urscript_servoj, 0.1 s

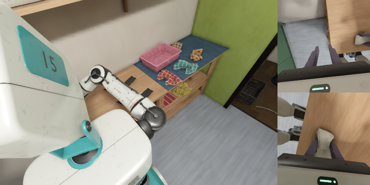R joints 107 -8 -119 83 -67 62 -21, 404 81 13, 0 0 -100, 98 21 0, 44. L joints 113 70 -98 112 99 -96 42, 418 340 172, 9 0 -100, 0 -100 0, 40. Torso joints 302. Base. Camera -134 -81 773, 56 -35 -75, -60 -79 -9
servoj([1.8650, -0.1376, -2.0846, 1.4553, -1.1721, 1.0842, -0.3651]) # right
rq_move(168) # right
servoj([1.9755, 1.2177, -1.7067, 1.9552, 1.7326, -1.6832, 0.7404]) # left
rq_move(176) # left
set_torso([0.302])
set_base([0.000, 0.000, 0.0000])

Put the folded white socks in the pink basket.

sync()
